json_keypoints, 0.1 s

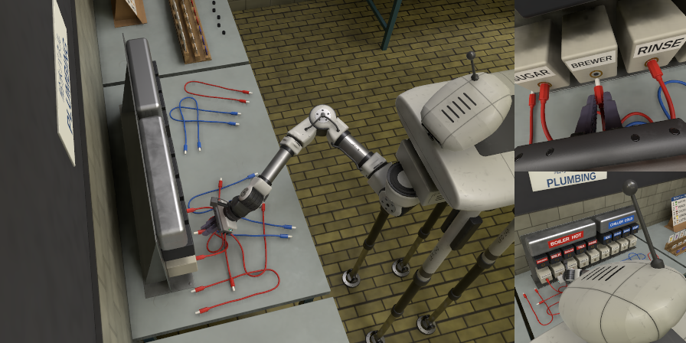R 862 -136 81, 73 -1 -69, 0 -100 2, 12. Base. Camera 939 706 1640, -17 -55 -82, -97 25 3
{"arm": {"points": [774.9, -134.7, 163.1, 862.0, -120.1, 80.2, 862.1, -152.4, 80.9]}, "base": [0.0, 0.0, 0.000]}

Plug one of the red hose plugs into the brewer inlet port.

{"arm": {"points": [782.8, -135.8, 162.6, 869.9, -126.7, 79.9, 870.1, -146.8, 80.3]}, "base": [-0.1, 0.0, 0.000]}
